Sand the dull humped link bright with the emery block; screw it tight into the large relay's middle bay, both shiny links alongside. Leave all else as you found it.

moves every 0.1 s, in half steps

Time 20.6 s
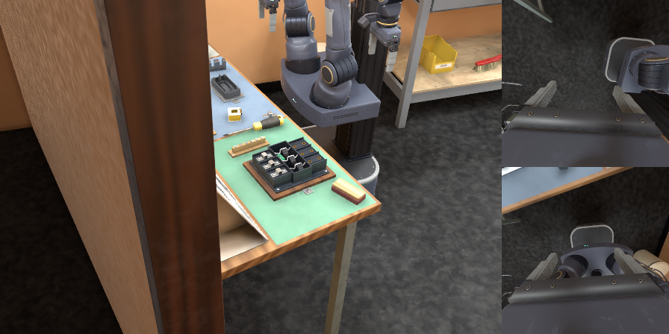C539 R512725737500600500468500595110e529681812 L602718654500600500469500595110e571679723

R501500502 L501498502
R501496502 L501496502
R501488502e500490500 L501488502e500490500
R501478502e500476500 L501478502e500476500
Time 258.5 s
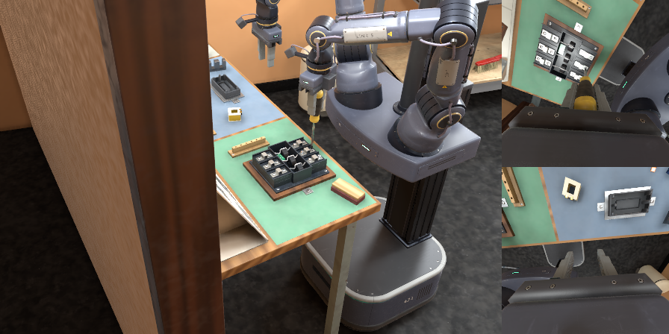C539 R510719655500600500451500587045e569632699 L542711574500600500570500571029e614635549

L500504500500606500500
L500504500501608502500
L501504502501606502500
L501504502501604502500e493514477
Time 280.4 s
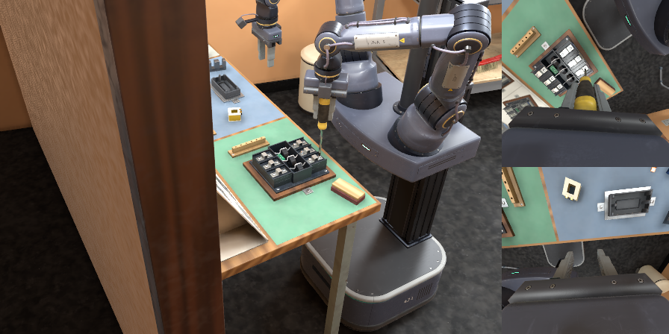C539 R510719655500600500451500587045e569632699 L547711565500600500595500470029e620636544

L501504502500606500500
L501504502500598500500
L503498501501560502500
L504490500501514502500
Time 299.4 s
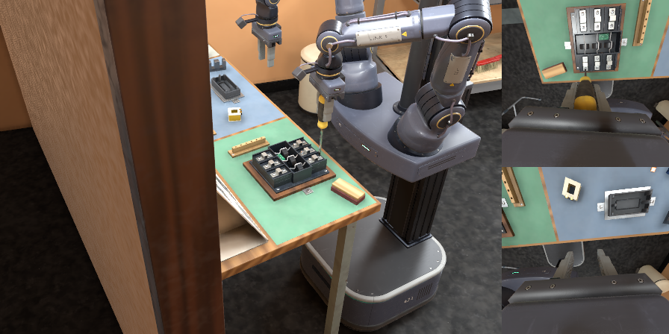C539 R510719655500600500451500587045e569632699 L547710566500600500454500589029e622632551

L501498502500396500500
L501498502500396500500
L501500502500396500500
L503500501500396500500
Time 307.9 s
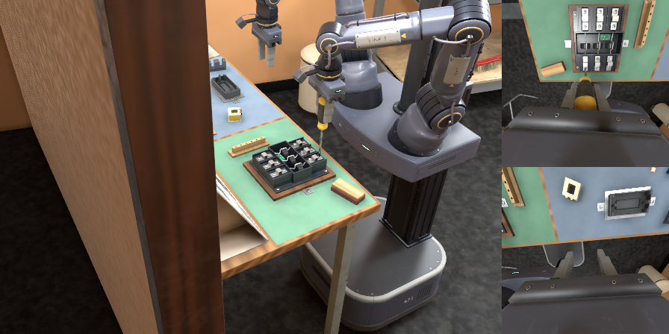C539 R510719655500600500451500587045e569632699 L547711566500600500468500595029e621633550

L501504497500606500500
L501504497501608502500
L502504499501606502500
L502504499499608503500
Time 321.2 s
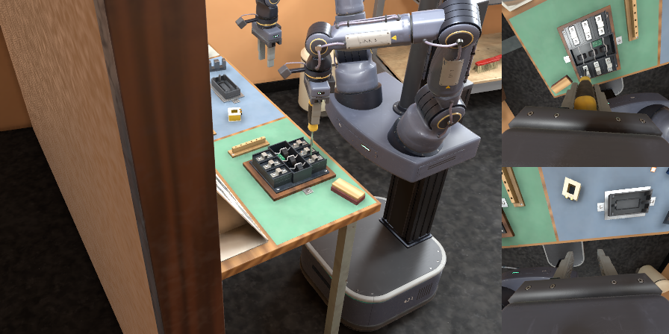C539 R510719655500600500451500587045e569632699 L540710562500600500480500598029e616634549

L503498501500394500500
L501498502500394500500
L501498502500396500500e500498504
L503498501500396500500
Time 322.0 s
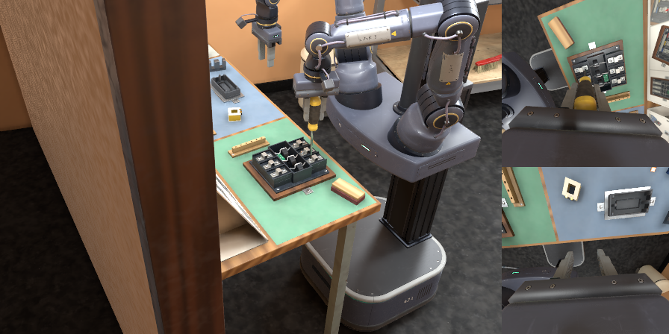C539 R510719655500600500451500587045e569632699 L540709562500600500403500477029e616633554

L502498499501398502500
L500498500500404500500
L500498500500440500500
hold
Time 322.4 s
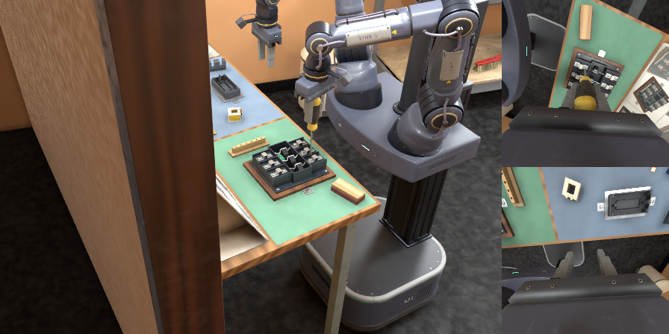C539 R510719655500600500451500587045e569632699 L540709562500600500430500429029e616632556

hold
L503500501500500500500
hold
hold
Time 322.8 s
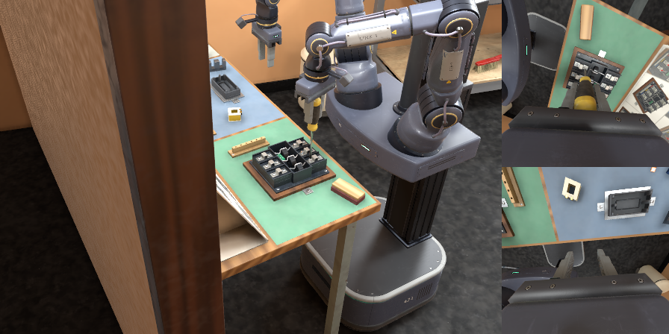C539 R510719655500600500451500587045e569632699 L540710562500600500430500429029e616632556

L503506501
L503512501500506500500
L504508500500544500500
L504504500500584500500
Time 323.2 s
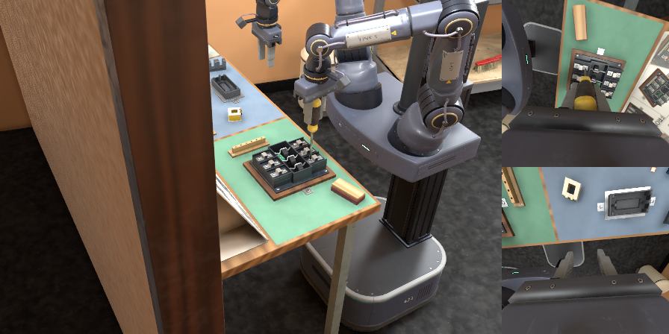C539 R510719656500600500451500587045e569632699 L540711562500600500415500447029e615632556

L504504499500600500500
L504504499500604500500
L504504499500608500500
L504504499500604500500
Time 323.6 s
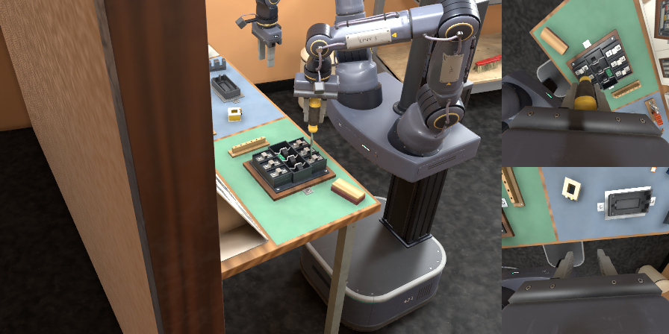C539 R510719655500600500451500587045e569632699 L540711562500600500403500523029e616633553

L504504499500604500500
L502504499500604500500
L502504499500604500500
L502504499500604500500e499508481
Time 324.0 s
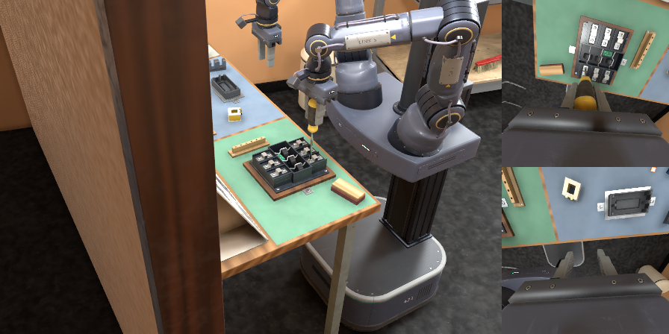C539 R510719655500600500451500587045e569632699 L540711562501600500448500585029e615634551

L502504499501606502500
L502504499501606502500
L502504499501606502500
L500506500500608500500
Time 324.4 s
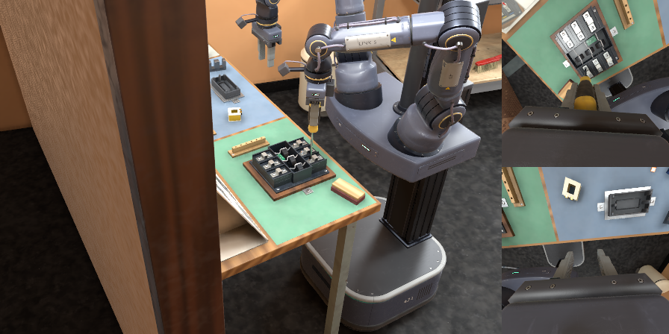C539 R510719655500600500451500587045e569632699 L540711562500600500525500597029e615635547

L500504500500608500500
L502504499501604502500
L502504499501606502500
L501506502500604500500
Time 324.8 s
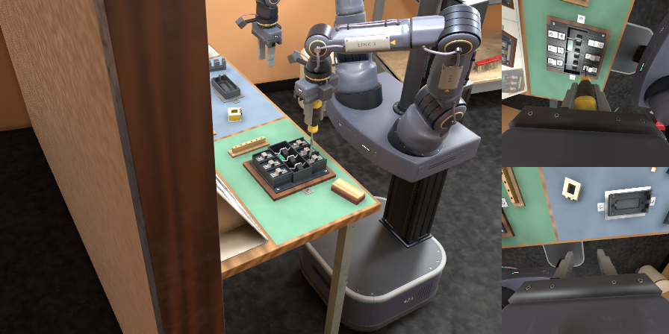C539 R510719655500600500451500587045e569632699 L540711561500600499586500551029e615637544

L501504502500608500500e493514477
L501504502502606499500
L501504502502606499500
L501506502503604501500
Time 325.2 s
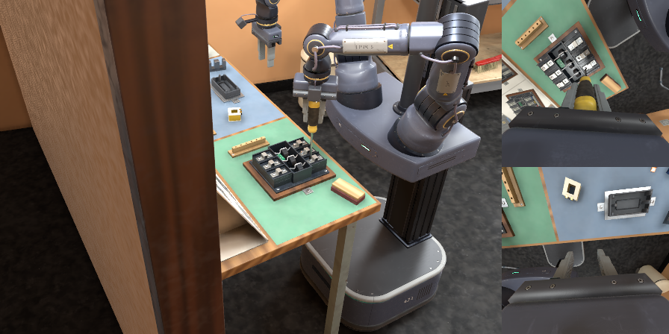C539 R510719655500600500451500587045e569632699 L540711562500600499597500474029e614639540

L503506501503608501500
L503504501502600499500
L501498504502562499500
L503490501500514500500
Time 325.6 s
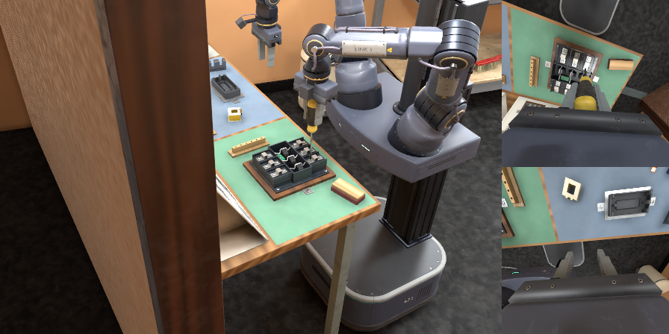C539 R510719655500600500451500587045e569632699 L540711562500600500568500426029e613642537

L503490501500462500500
L503494501500418500500
L503498501500400500500
L504498499501394502500
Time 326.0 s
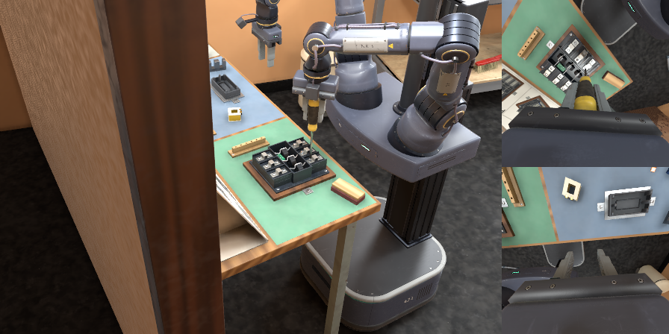C539 R510719655500600500451500587045e569633699 L540710562500600500598500479029e614639540

L504498499501396502500
L504498499500396500500
L503498501500396500500
L503498501500396500500
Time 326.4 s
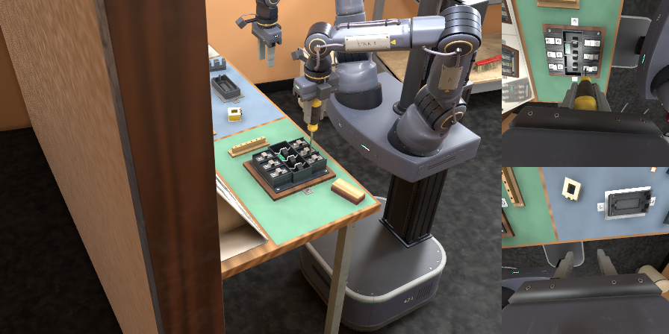C539 R510719655500600500451500587045e569632699 L540710562500600500584500554029e615637544

L504498500500396500500
L504498500500394500500
L503498501500398500500
L503500501500396500500e498496507
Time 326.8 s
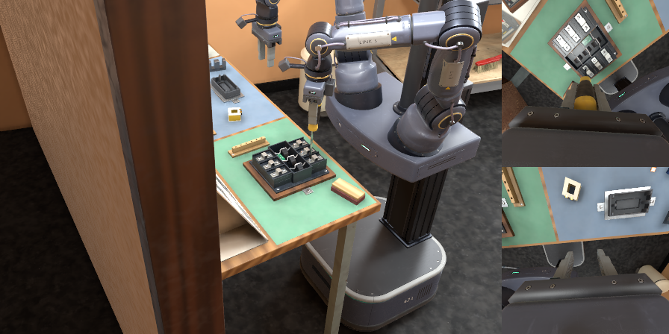C539 R510719655500600500451500587045e569632699 L540710562500600500519500598029e616635547

L503498501500396500500
L503498501500396500500
L503498501500398500500
L501498502500396500500
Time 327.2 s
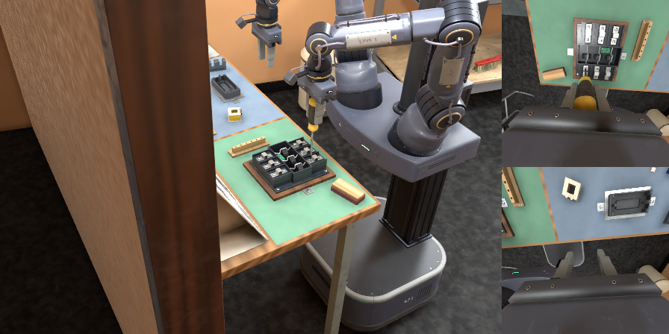C539 R510719655500600500451500587045e569632699 L540710562501600500444500583029e616634550

L501498502500396500500
L501498502501396502500
L503498501501396502500
L503498501500394500500
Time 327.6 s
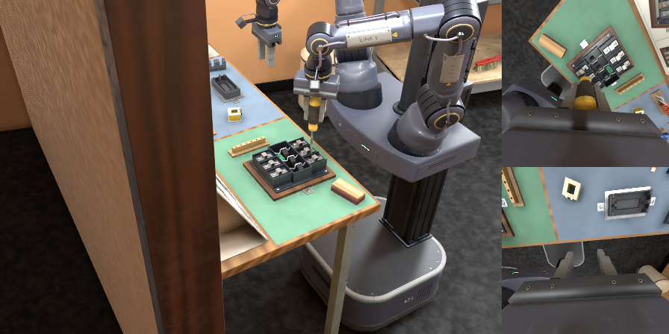C539 R510719655500600500451500587045e569632699 L540710562500600500401500517029e616633552

L501498502500398500500
L500500500500396500500
L500500500500396500500
L501498502500402500500
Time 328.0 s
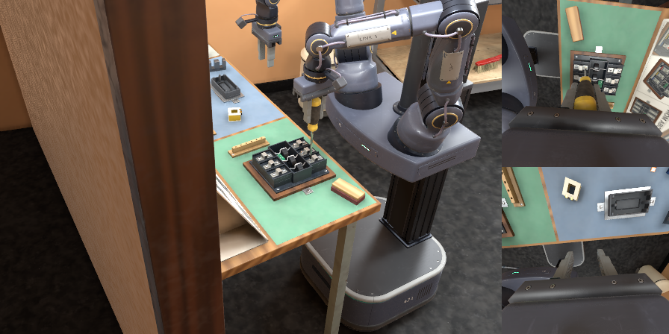C539 R510719655500600500451500587045e569632699 L540710562500600501419501442029e616632555

L503498501498440501500
L504498499498480501500
hold
hold
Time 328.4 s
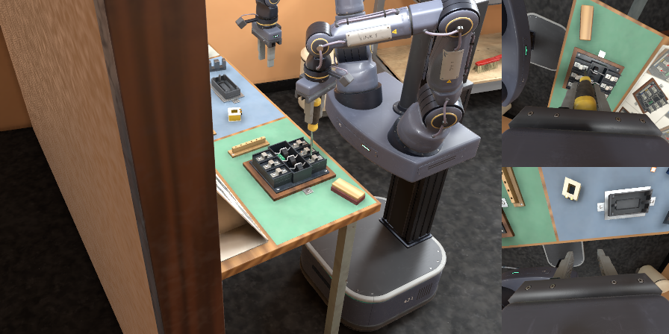C539 R510719655500600500451500587045e569632699 L540710562500600500430500429029e616632556

L503506501
L503512501500506500500
L503510501500544500500
L503504501500584500500
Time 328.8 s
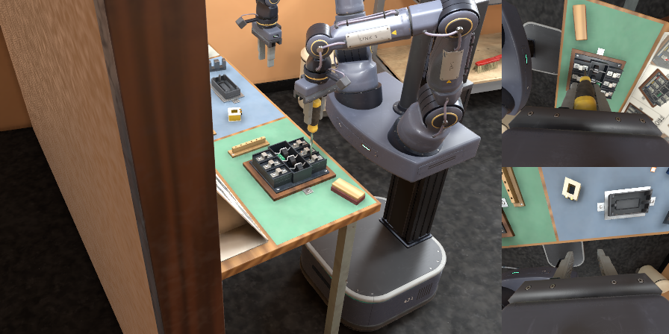C539 R510719656500600500451500587045e569632699 L540711562500600500415500447029e615632556

L504504499500602500500e496508480
L504504499500604500500
L504504499500604500500
L504506499500606500500
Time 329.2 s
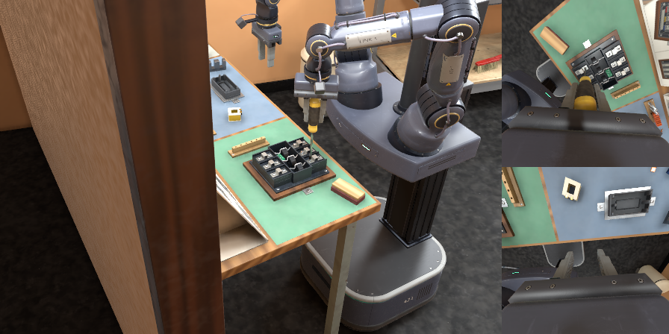C539 R510719655500600500451500587045e569632699 L540711562500600500402500522029e615633552

L504506499500608500500
L502504499500606500500
L502506499500608500500
L502506499500606500500
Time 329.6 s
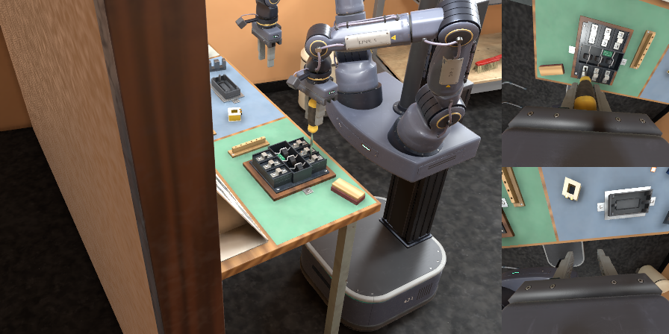C539 R510719655500600500451500587045e569632699 L540711562501600500448500585029e615634550

L502506499500606500500
L502504499501608502500
L502506499501606502500
L502506499500604500500
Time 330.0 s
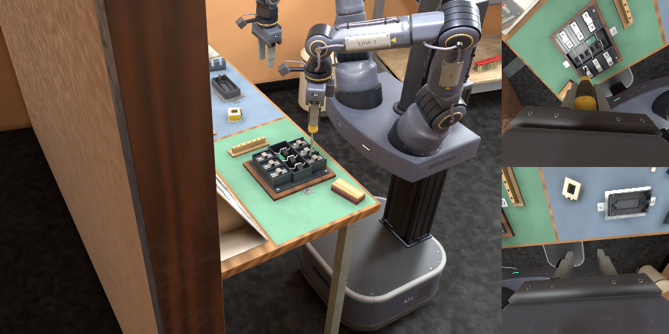C539 R510719655500600500451500587045e569632699 L540711562500600500524500597029e615635547

L500506500500604500500
L500504500500606500500
L500506500501608502500e498512477
L502506499503604501500
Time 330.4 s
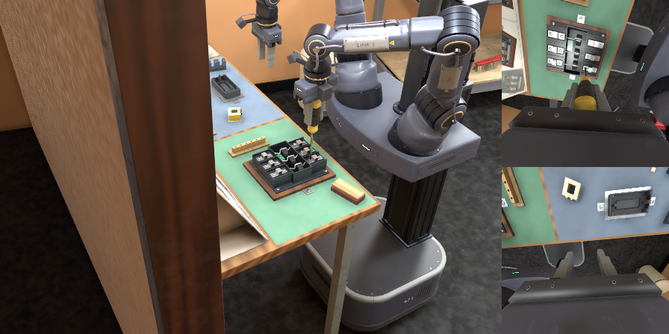C539 R510719655500600500451500587045e569632699 L540711561500600499586500551029e614637544

L500506500503608501500
L501504502500606500500
L501506502500606500500
L501506502503608501500
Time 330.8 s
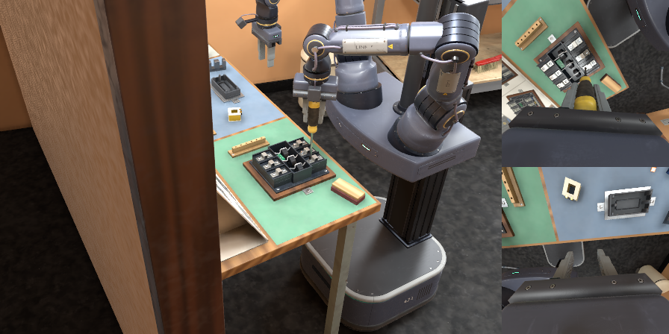C539 R510719655500600500451500587045e569632699 L540711562500600499596499473029e614639540

L503506501503606501500
L501504504501598502500
L501498504500560500500
L503492501502514499500
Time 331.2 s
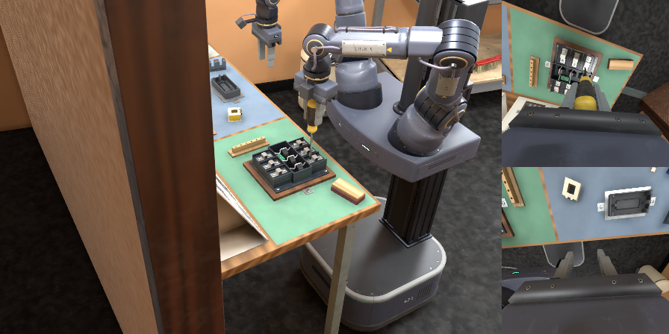C539 R510719655500600500451500587045e569632699 L540711562500600499568499426029e613641537

L503490501503460501500
L504492500501418502500
L502496499500400500500
L502498499500396500500e501494513
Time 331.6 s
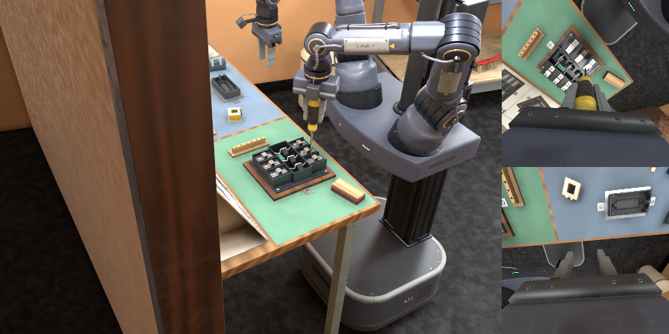C539 R510719655500600500451500587045e569632699 L540710562500600500597500478029e614639540

L502500499500394500500
L504500500500394500500
L504498500500396500500
L504498500500396500500
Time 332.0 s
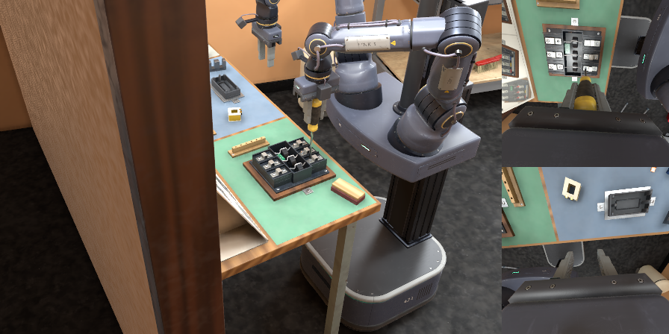C539 R510719655500600500451500587045e569632699 L540710562500600500584500555029e615637543

L503498501500398500500
L503498501500396500500
L503498501500396500500
L503498501500396500500
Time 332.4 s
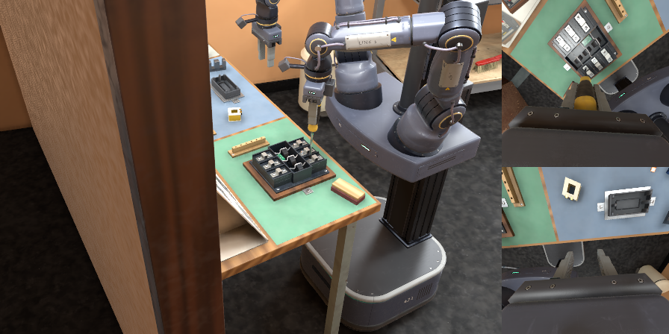C539 R510719655500600500451500587045e569632699 L540710562500600500520500598029e616635547

L503498501500396500500
L503498501500394500500
L503498501500396500500
L503498501500394500500
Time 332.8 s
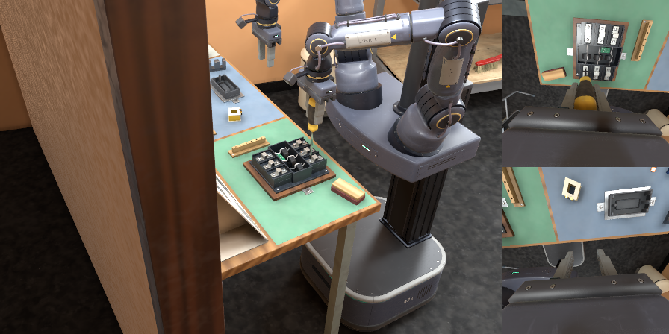C539 R510719655500600500451500587045e569632699 L540710562501600500444500583029e616634550

L503498501501396502500
L501498502501396502500
L501498502500396500500
L501500502500396500500
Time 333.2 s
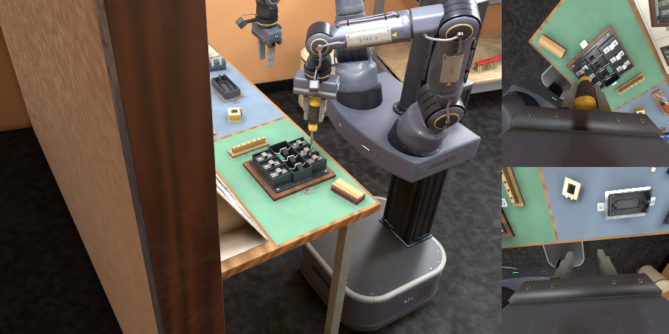C539 R510719655500600500451500587045e569632699 L540710562500600500401500517029e616633553

L501500502500396500500
L502498499500396500500e498498505
L502498499500394500500
L502498499500404500500
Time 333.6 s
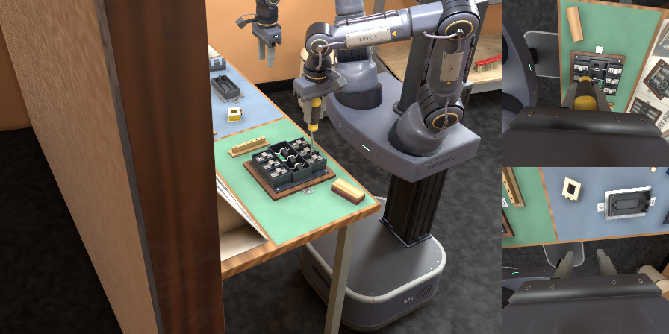C539 R510719655500600500451500587045e569632699 L540710562500600501419501442029e616632554

L501498502498440501500
L501498502498480501500
hold
L504498499
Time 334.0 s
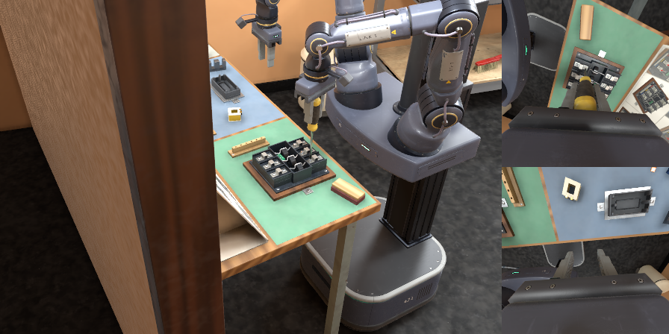C539 R510719655500600500451500587045e569632699 L540710562500600500430500429029e615632556

L504500499
L502506499
L502512499500506500500
L504508500500544500500
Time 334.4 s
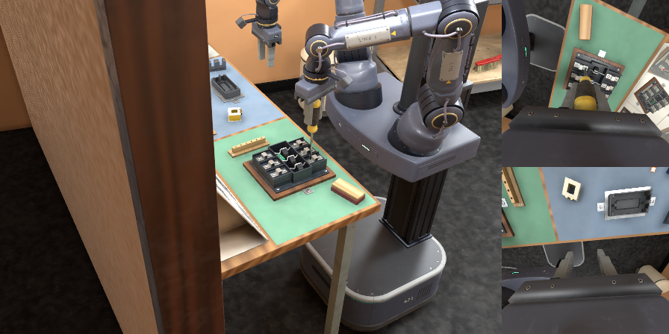C539 R510719656500600500451500587045e569632699 L540711562500600500425500433029e615632555

L504506500500584500500
L504506500500600500500
L504506499500606500500
L504506499500606500500
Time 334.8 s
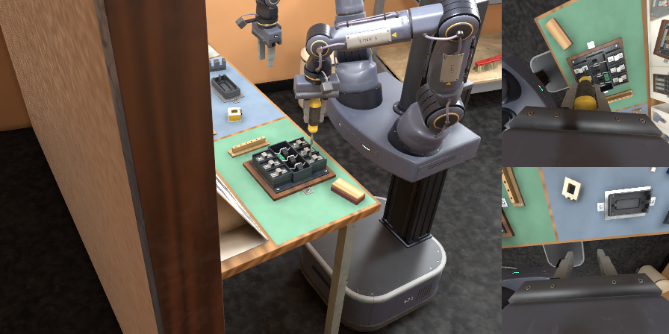C539 R510719656500600500451500587045e569632699 L540711562500600500400500502029e616633553

L504506499500606500500
L504506499500608500500
L504506499500606500500
L502506499500606500500
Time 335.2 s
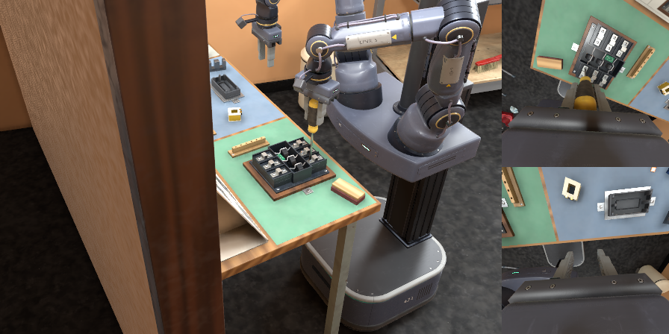C539 R510719655500600500451500587045e569632699 L540711562500600500432500573029e616634551

L502506499500608500500
L502506499500604500500e496508480
L502506499500604500500
L502506499500604500500
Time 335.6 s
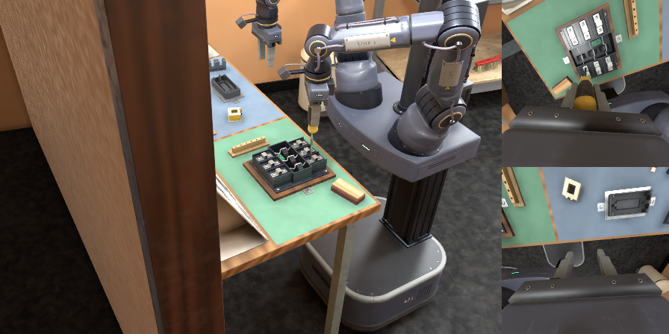C539 R510719655500600500451500587045e569632699 L540711562501600500504500600029e615635547

L502506499500606500500
L502506499501606502500
L502506499501608502500
L500506500500608500500
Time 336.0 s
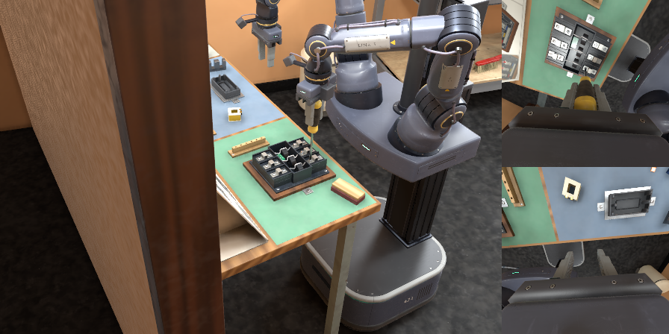C539 R510719655500600500451500587045e569632699 L540711561500600500574500567029e615636544

L500506500500608500500
L501506502501606502500
L501506502501606502500e498514477
L501506502500606500500
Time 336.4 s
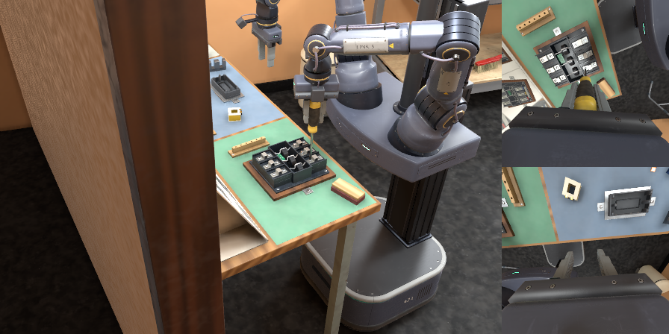C539 R510719655500600500451500587045e569632699 L540711562500600499600500493029e614639541

L501506502502608499500
L501506502503608501500
L503504501503600501500
L503498501501560502500
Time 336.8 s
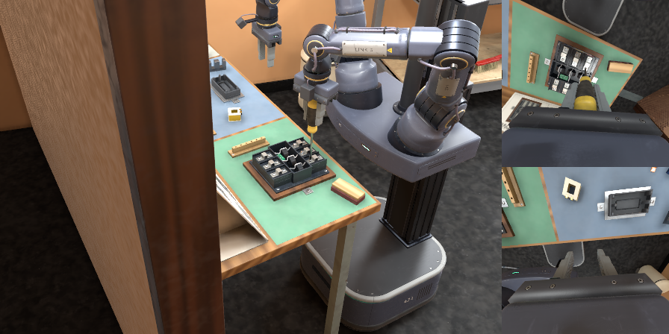C539 R510719655500600500451500587045e569632699 L540711562500600500569500428029e613642537

L503492501500514500500
L503490501500460500500
L503494501500418500500
L503496501500400500500
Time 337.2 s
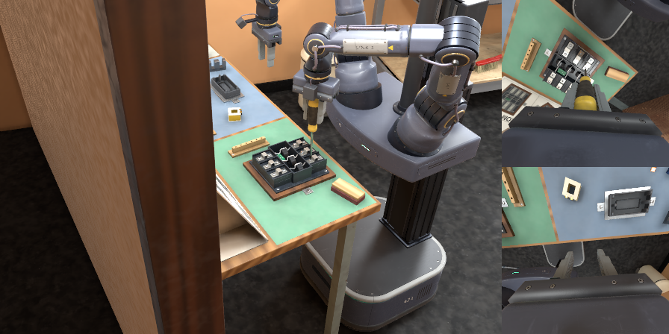C539 R510719655500600500451500587045e569632699 L540710562500600500591500460029e614640538

L502498499500396500500
L502498499500396500500
L504498500500398500500
L504498500498398501500
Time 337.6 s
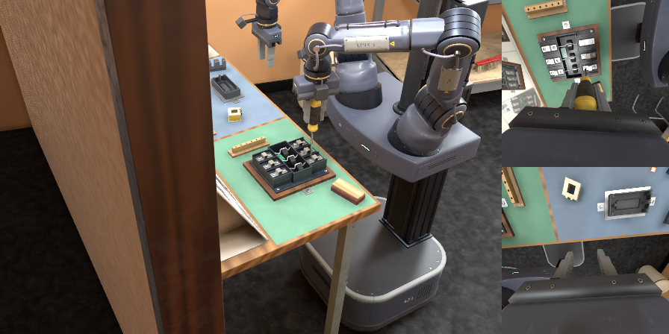C539 R510719655500600500451500587045e569632699 L540710561500600500593500537029e615638542

L503498501500396500500e502494510
L503498501500396500500
L504500499500396500500
L503498501500396500500
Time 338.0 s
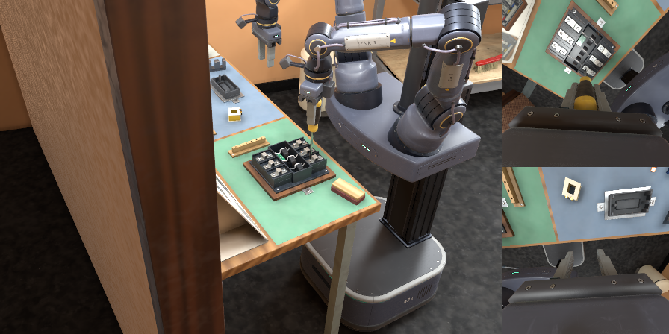C539 R510719655500600500451500587045e569632699 L540710561500600500538500592029e615636545

L503498501500396500500
L503498501500396500500
L503498501500396500500
L503498501500394500500
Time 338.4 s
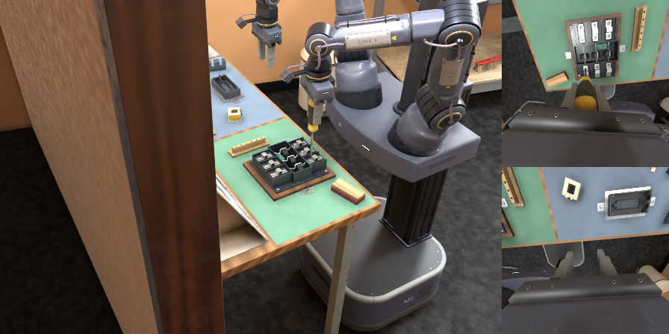C539 R510719655500600500451500587045e569632699 L540710562501600500461500592029e615634549

L503498503498398501500
L503500501498396501500
L501498502501394502500
L501498502501396502500
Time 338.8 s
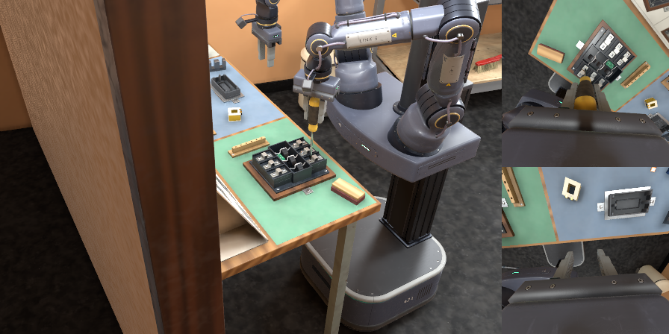C539 R510719655500600500451500587045e569632699 L540710562500600500407500536029e616633552

L503498501500398500500
L501498502500396500500
L500498500500394500500e498500505
L500498500500394500500
